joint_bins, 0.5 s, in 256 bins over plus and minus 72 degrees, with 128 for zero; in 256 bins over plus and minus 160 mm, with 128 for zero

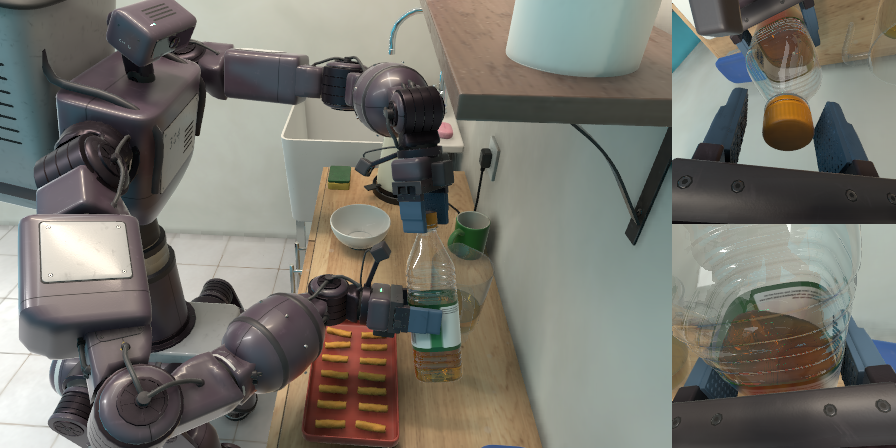R joints 42 63 -48 116 -31 -61 -109, 680 -281 171, 100 -7 -2, -5 -91 42, 76. L joints 103 15 -59 68 -99 77 -142, 660 -219 311, 15 -41 -90, 60 76 -25, 57. Torso joints 198. Camera 566 -884 761, -6 82 -57, 100 8 0

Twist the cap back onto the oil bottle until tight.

128 128 128 128 128 128 128 179 129 132 130 133 130 131 130 184 128
